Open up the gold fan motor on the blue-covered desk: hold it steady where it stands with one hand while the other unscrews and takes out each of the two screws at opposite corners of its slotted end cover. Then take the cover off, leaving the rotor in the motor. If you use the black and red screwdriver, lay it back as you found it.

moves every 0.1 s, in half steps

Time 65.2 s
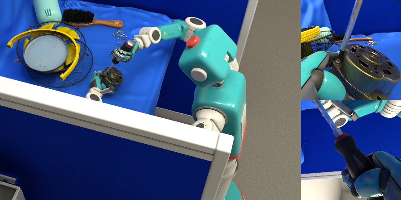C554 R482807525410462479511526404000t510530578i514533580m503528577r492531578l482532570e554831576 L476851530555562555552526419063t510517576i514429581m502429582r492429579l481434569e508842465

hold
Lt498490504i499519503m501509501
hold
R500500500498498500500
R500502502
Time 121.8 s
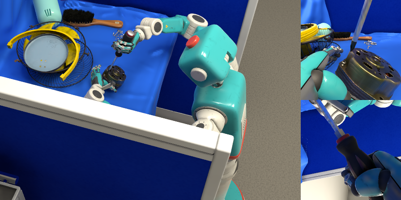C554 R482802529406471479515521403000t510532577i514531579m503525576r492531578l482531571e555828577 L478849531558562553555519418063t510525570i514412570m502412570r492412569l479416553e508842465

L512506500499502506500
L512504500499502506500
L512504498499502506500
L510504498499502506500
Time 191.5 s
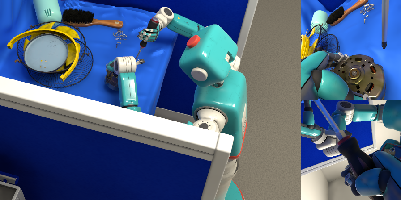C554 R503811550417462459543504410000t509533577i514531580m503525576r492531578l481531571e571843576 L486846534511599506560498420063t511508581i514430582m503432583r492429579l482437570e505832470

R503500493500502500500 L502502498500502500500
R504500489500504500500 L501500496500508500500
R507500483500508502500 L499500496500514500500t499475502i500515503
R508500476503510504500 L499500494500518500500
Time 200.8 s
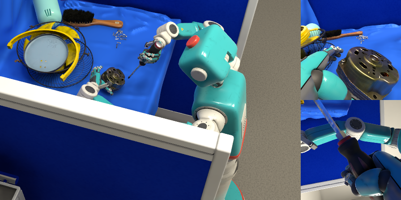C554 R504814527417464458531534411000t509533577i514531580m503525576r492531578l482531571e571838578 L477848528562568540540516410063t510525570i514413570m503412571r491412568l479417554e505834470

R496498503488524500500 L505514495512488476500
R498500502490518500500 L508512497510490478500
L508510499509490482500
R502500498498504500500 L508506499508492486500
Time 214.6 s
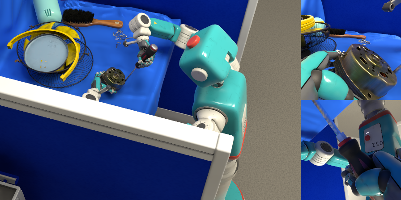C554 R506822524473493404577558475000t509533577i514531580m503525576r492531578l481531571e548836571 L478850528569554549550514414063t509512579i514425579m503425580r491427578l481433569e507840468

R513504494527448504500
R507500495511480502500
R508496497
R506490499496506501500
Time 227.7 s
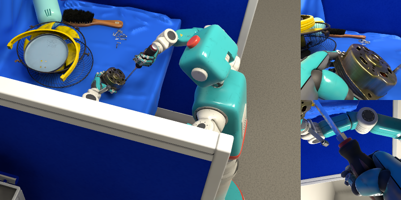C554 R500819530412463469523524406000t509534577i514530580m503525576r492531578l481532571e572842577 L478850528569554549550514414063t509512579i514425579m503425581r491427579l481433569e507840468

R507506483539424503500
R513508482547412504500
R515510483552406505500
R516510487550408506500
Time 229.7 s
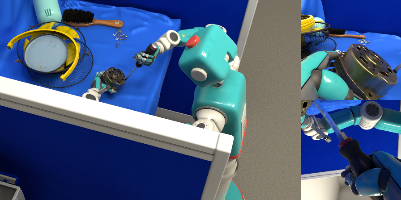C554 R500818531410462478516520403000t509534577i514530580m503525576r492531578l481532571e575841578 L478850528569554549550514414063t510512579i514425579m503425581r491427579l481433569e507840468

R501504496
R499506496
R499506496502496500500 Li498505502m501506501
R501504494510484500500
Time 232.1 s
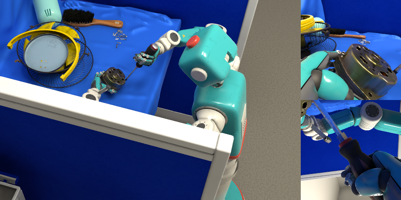C554 R500818531410462478515520403000t509534577i514530580m503525576r492531578l482531571e575840578 L478850528569554549550514414063t510512579i514425579m503425580r491427579l481433569e507840468

hold
R500500500498500500500
R500504500498500498500
R500506498
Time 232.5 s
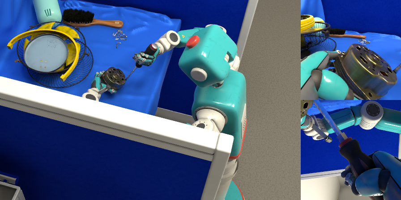C554 R500818531410462478515519403000t509534577i514530580m503525576r492531578l482531571e575841577 L478850528569554549550514414063t510512579i514425579m503425580r491427579l481433569e507840468

R500506498502498500500 Lt498496501i499504501
R501504494510484500500
R503502491518468501500
R504504487529444503500
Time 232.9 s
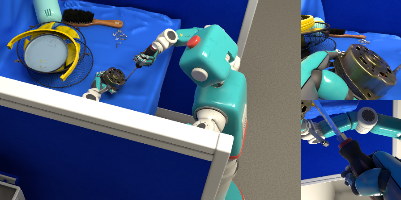C554 R500819530412463470523524406000t509534577i514530580m503525576r492531578l481531571e572842577 L478850528569554549550514414063t509512579i514425579m503424580r491426578l481433569e507840468

R507506483539424503500
R513508482547412504500
R515510481552406505500 Lt501497501i498505502m500506502
R518510485550408506500
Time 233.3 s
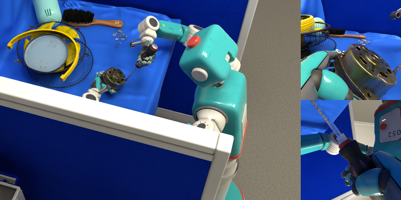C554 R504821525452482414570551450000t509534577i514530580m503525576r492531578l481531571e554838573 L478850528569554549550514414063t509512579i514425579m503424580r491426578l481433569e507840468

R516510489543418505500
R511506494527450502500
R508500497510480500500
R508496497
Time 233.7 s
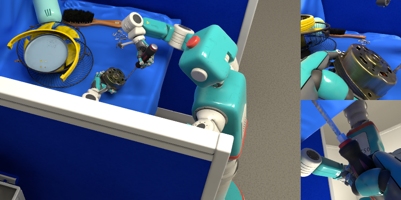C554 R507822524487501401580559490000t509534577i514530580m503525576r492531578l481531571e542832568 L478850528569554549550514414063t510512579i514425579m503424581r491426578l481433569e507840468

R506492497496506501500
R498488500477540498500
R489486504459576497500
R486488511449596497500
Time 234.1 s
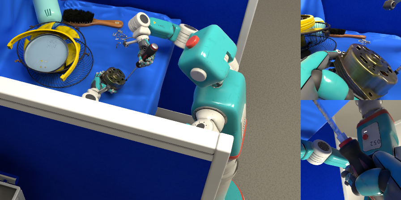C554 R505820524461486409574554460000t509534577i514530580m503525576r492531578l481531571e551836572 L478850528569554549550514414063t511512579i514425579m503425581r491427579l481433569e507840468

R486490515444600495500
R489492518444600495500
R491494518451594496500
R496496513469560497500 Lt498496501
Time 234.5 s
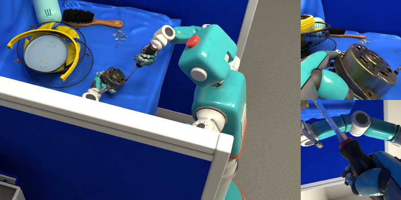C554 R501818529416465459532528410000t509534577i514530580m503525576r492531578l481531571e573841577 L478850528569554549550514414063t511512579i514425579m503425581r491427579l481433569e507840468

R499498506488522500500
hold
hold
R503502495
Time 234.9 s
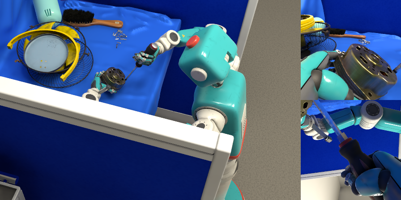C554 R500818531410462478515519403000t509534577i514530580m503525576r492531578l481531571e575841578 L478850528569554549550514414063t510512579i514425579m503425581r491427579l481433569e507840468

R501504496
R499504496
R500504498502498500500
R503504495508484501500
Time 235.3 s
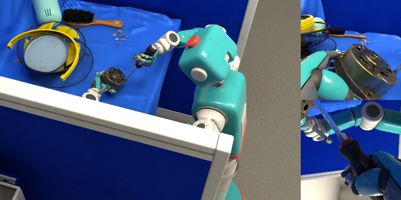C554 R500819531410462477516520403000t509534577i514530580m503525576r492531578l481531571e574841577 L478850528569554549550514414063t509512579i514425579m503425581r491427579l481433569e507840468

R503504491518466501500
R504504485531444503500
R507506481539426505500
R513508482547412504500
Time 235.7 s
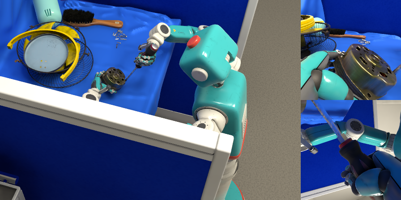C554 R501820527427469440548539421000t509534577i514530580m503525576r492531578l481531571e565841576 L478850528569554549550514414063t509512579i514425579m503424581r491426578l481433569e507840468

R515510483551406503500
R518510487550408506500 Lt501496501
R516510489543418505500l502497499
R511506494527450502500
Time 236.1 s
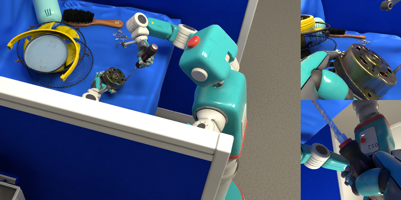C554 R506822524480496402579558482000t509534577i514530580m503525576r492531578l481531571e544833569 L478850528569554549550514414063t509512579i514425579m503424581r491426578l481433569e507840468

R507500495510480500500
R508496497
R506490499496504501500
R498488500477540498500
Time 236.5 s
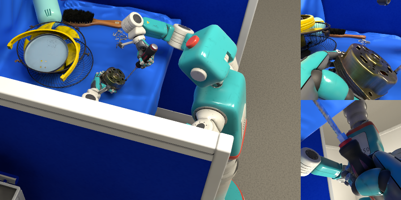C554 R507822524487500401580559489000t509534577i514530580m503525576r492531578l482530571e543832568 L478850528569554549550514414063t511512579i514425579m503425581r491427579l481433569e507840468

R489488504457576497500
R486488511447596497500
R486488515444602495500
R489492518446600495500
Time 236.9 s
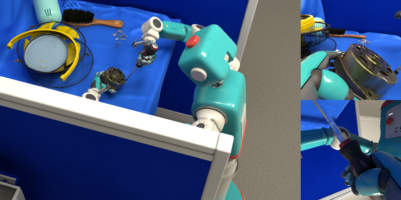C554 R502819527431471434553541426000t509534577i514530580m503525576r492531578l482530571e563840576 L478850528569554549550514414063t511512579i514425579m503425581r491427579l481433569e507840468

R491496518451592496500 Lt498496501i499505502
R496498513467560497500
hold
hold
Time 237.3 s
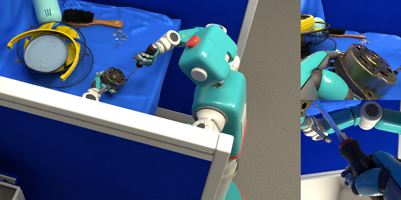C554 R500818531410462478515519403000t509534577i514530580m503525576r492531578l482530571e575841578 L478850528569554549550514414063t510512579i514425579m503424581r491427579l481433569e507840468

hold
R502500498502500500500
R499502496504502501500
R497504496
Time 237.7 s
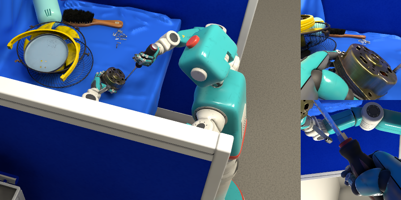C554 R500819531410462478514521403000t509534577i514530580m503525576r492531578l482530571e575840578 L478850528569554549550514414063t510512579i514425579m503425581r491427579l481433569e507840468

R499504496502498500500
R503504495508484499500
R503504491518466501500
R504504485531444503500e446500493
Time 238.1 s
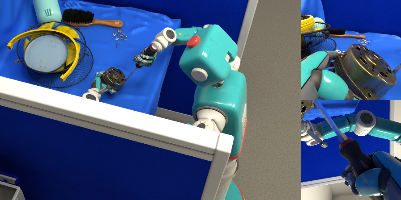C554 R500819529415465460530530409000t509534577i514530580m503525576r492531578l481530571e572841577 L478850528569554549550514414063t509511579i514425579m503424581r491426578l481433569e507840468

R509506482541424503500
R513508482547412504500
R515508483549406504500
R518510487549408504500
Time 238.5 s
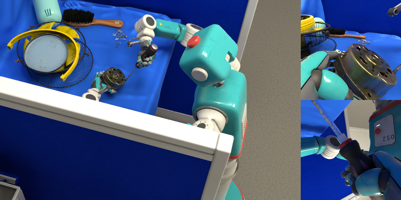C554 R504821525459486410573554458000t509534577i514530580m503525576r492531578l481530571e554837574 L478850528569554549550514414063t509511579i514425579m503424581r491426578l481433569e507839468

R517510491543418505500 Lt501496501i498505502m500506501
R513506494527448504500
R507500495
R506494497
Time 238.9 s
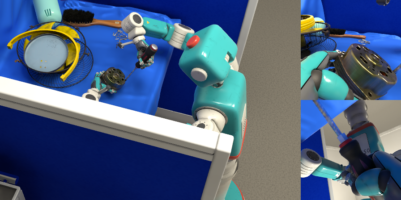C554 R507822524488501401579560491000t509534577i514530580m503525576r492531578l481530571e542831568 L478850528569554549550514414063t510511579i514425579m503425580r491426578l481433569e507839468

R506490499496504499500
R498488500477538498500
R489488504459576497500
R486488511449596497500
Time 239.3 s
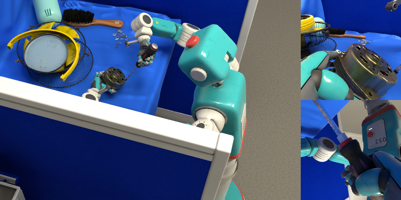C554 R504820525453482413570553452000t509534577i514530580m503525576r492531578l482530571e551835573 L478850528569554549550514414063t511511579i514425579m503425580r491427579l481433569e507840468

R486488515447602497500
R489492518447602497500
R491496518449594497500 Lt498496501i499505502
R496498511467558497500
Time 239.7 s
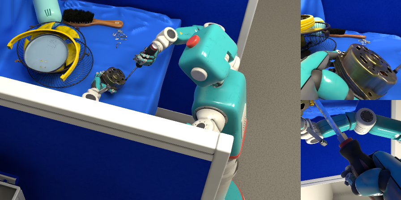C554 R500818529413464467524526407000t509534577i514530580m503525576r492531578l482530571e573840578 L478850528569554549550514414063t511511579i514425579m503425580r491427579l481433569e507840468

R501498504488522500500
hold
R502498500
hold
R502500500
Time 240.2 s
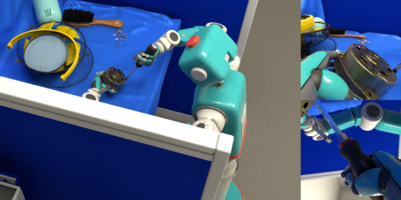C554 R500818531410462478515521403000t509534577i514530580m503525576r492531578l482530571e575839578 L478850528569554549550514414063t510512579i514425579m503425580r491427579l481433569e507840468

R500502500498502500500
R500506498
R499506496502498500500i499485491l500499499
R501504494510484500500
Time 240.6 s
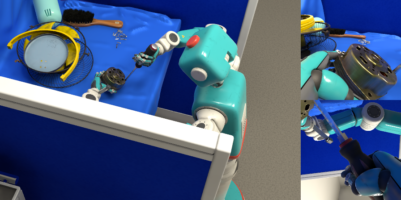C554 R500819531410462478515521403000t509534577i514530580m503525576r492531578l482530571e575840578 L478850528569554549550514414063t510512579i514425579m503425580r491427578l481433569e507840468

R503504491518466501500
R506504487531444501500
R508506485541426503500
R511508484547412504500
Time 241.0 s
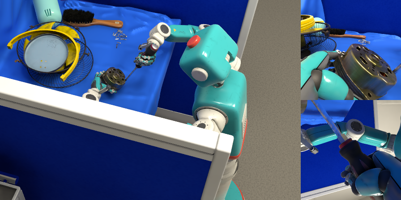C554 R501820527426469440548539421000t509534577i514530580m503525576r492531578l481531570e565840576 L478850528569554549550514414063t509511579i514425579m503424580r491426578l481433569e507839468

R515510483550406506500
R518510485550408506500
R516510489545418504500
R511506494529450501500 Lt501497501i498505502
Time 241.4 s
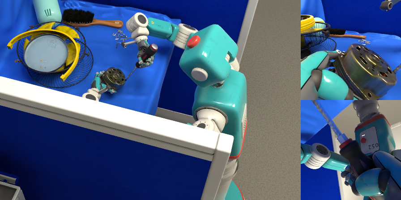C554 R506822524480496402579559481000t509534577i514530580m503525576r492531578l481531570e545833569 L478850528569554549550514414063t509511579i514425579m503424580r491426578l481433569e507839468

R508500497510480500500
R506494499
R506490499496504501500
R498488500480540499500
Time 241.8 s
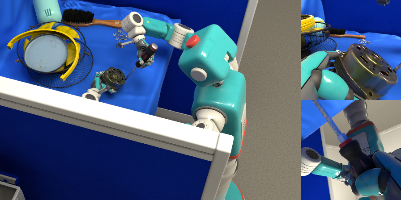C554 R507822524486499401580559489000t509534577i514530580m503525576r492531578l482531570e543831568 L478850528569554549550514414063t511512579i514425579m503425580r491427579l481433569e507840468

R490488504459578499500
R486488511449596497500
R486488515444600495500 Lt498496501
R489492518444600495500
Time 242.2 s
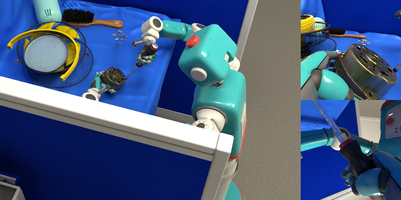C554 R502819527431471434553542426000t509534577i514530580m503525576r492531578l482531570e563839576 L478850528569554549550514414063t511512579i514425579m503425580r491427579l481433569e507840468

R491496520451594496500
R496498513469560499500i499485490
hold
R500498500498504500500
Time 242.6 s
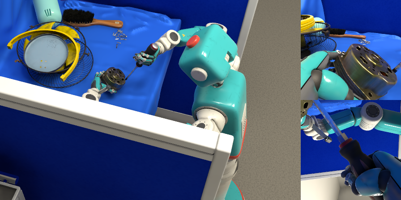C554 R500818531410462478515521403000t509534577i514530580m503525576r492531578l482531570e575840578 L478850528569554549550514414063t510512579i514425579m503425580r491427579l481433569e507840468

hold
hold
R502500498498500500500
R501504496
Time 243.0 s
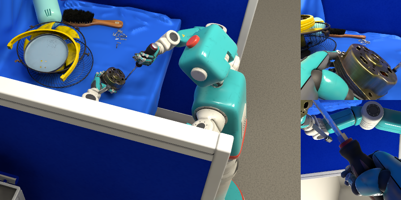C554 R500818531410462479515520403000t509534577i514530580m503525576r492531578l482531570e575840578 L478850528569554549550514414063t510512579i514425579m503425580r491427579l481433569e507840468

R499506496
R499506496502496498500
R501504496508482499500
R503504491518466501500
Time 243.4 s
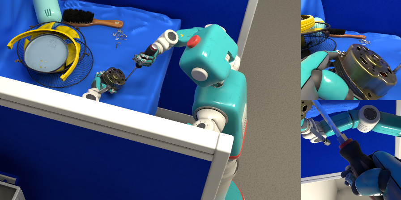C554 R500819530411463473520522404000t509534577i514530579m503525576r492531578l481531570e574841577 L478850528569554549550514414063t509512579i514425579m503425580r491426578l481433569e507839468

R506504485531444503500
R509506482541426503500
R513508482547412504500
R515510483550406506500
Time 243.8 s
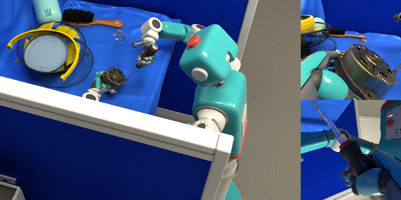C554 R503821526444478420565548442000t509534577i514530579m503525576r492531578l481531571e559839575 L478850528569554549550514414063t509512579i514425579m503425580r491426578l481433569e507839468

R518510487549408504500
R516510489543418503500
R511506492527450502500
R508500497511480502500 Lt501496501i499505501m499506501
